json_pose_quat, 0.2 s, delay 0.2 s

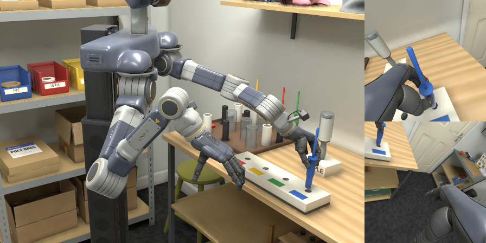R 363 -436 216, 0 0 -100, 100 0 0, 96, tips 15 -12 123, 21 106 124, 4 106 125, -13 107 122, -28 104 102. L 638 -122 143, 29 -25 -92, -67 -74 -1, 16, tips 15 -31 124, 24 -62 125, 5 -62 125, -10 -43 56, -22 -42 51. Base. Camera 454 -1413 731, -18 92 -34, 98 19 1
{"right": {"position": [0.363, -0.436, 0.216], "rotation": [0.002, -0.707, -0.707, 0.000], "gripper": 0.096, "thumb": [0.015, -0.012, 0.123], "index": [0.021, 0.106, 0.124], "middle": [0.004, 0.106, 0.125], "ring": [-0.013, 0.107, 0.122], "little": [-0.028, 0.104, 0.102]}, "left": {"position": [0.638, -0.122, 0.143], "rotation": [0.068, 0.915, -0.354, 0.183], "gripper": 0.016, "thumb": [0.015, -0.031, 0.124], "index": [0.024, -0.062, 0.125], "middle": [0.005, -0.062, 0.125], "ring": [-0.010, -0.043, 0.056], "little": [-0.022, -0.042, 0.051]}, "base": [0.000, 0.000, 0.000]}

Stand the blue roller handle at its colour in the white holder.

{"left": {"position": [0.636, -0.123, 0.126], "rotation": [0.062, 0.911, -0.355, 0.200], "gripper": 0.001, "thumb": [0.018, -0.056, 0.115], "index": [0.022, -0.049, 0.120], "middle": [0.005, -0.048, 0.119], "little": [-0.021, -0.041, 0.051]}}
